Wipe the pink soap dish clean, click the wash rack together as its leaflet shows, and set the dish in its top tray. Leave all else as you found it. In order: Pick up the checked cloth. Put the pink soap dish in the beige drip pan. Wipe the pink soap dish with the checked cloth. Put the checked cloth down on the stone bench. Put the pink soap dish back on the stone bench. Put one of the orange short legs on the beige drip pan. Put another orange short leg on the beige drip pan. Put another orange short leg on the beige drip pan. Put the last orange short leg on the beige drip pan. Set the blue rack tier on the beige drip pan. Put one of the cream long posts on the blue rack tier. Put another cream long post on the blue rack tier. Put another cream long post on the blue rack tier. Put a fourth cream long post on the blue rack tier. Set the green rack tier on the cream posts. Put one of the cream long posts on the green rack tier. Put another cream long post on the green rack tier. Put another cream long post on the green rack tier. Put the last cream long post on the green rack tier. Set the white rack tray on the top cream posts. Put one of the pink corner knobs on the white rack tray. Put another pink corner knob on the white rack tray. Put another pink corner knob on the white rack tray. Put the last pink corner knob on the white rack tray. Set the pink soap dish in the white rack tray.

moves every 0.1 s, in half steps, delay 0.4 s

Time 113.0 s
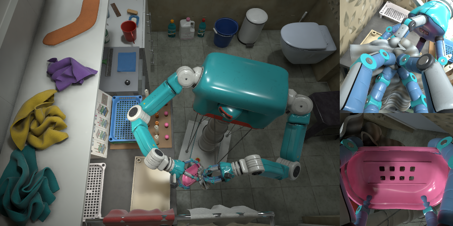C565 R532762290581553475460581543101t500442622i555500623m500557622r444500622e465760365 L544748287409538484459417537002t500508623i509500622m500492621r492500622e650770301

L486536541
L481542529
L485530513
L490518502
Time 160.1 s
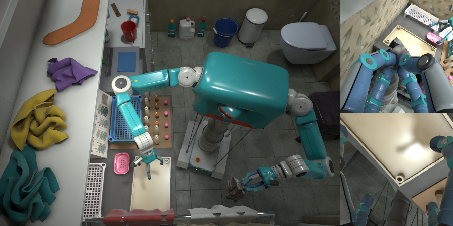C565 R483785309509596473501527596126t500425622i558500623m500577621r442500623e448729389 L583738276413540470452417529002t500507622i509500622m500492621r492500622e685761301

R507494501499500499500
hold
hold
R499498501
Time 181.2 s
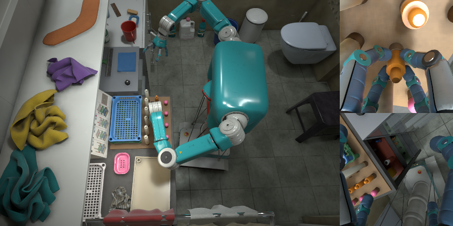C565 R484774479467593481592536513126t500425622i558500623m500577621r442500623e550728541 L486819378501600500547500588019t500516624i517500624m500483624r484500624e506759309

hold
hold
L501466498
L501432498
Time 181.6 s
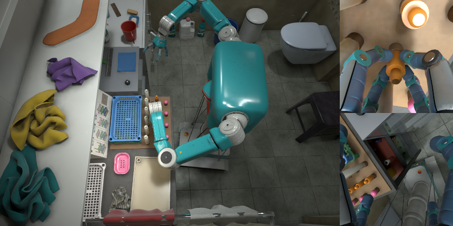C565 R484774479467593481593536513126t500425622i558500623m500577621r442500623e550728541 L486819378501600500547500588016t500514623i515500623m500485623r486500623e506759309

L501406498
L504394501
L502390501
L500390497e484432498
L493398478e492424484
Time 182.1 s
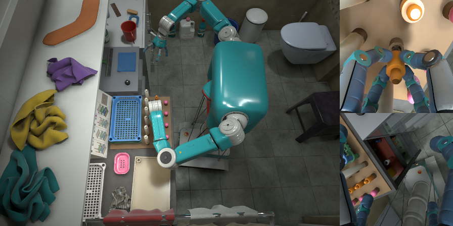C565 R484774479467593481593535513126t500425622i558500623m500577621r442500623e550728541 L486812378501600500546500589016t500514623i515500623m500485623r485500623e505756308

L485410455
L477444428
L468476407
L462492398
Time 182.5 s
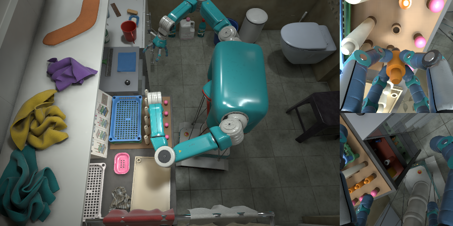C565 R484774479467593481593536513126t500425622i558500623m500577621r442500623e550728541 L486789378500600500546500589016t500514623i515500623m500485623r485500623e501743307

L462496398
L464498399
L462498398499500502500
L460498396
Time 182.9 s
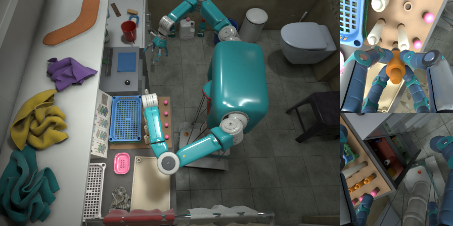C565 R484774479467593481593536513126t500425622i558500623m500577621r442500623e550728541 L482776366500600500546500589016t500514623i515500623m500485623r485500623e505733296

L462498398
L463496400
L461496399
L462498398i485501492r514501492
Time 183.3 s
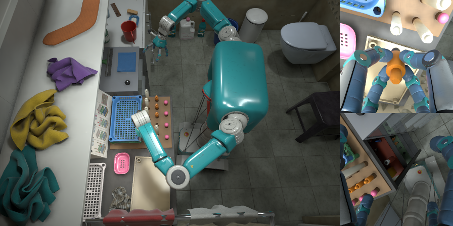C565 R484774479467593481593536513126t500425622i558500623m500577621r442500623e550728541 L472776340500600500546500589016t500514623i515500623m500485623r485500623e514731282

L464500399
L466504398i485501492r514501492
L471512399i485501492r514501492
L483530402t500490495i487501494m500512494r512501494
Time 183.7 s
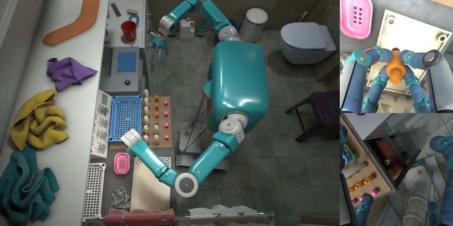C565 R484774479467593481592536513126t500425622i558500623m500577621r442500623e550728541 L463776318500600500546500589016t500514623i515500623m500485623r485500623e521729275

L497548407t500492496i490502495m500510495r509501496
L508562413i490502495r509502496
L511566418t500491496i489502495r509502495
L513568419i489502495r509502495
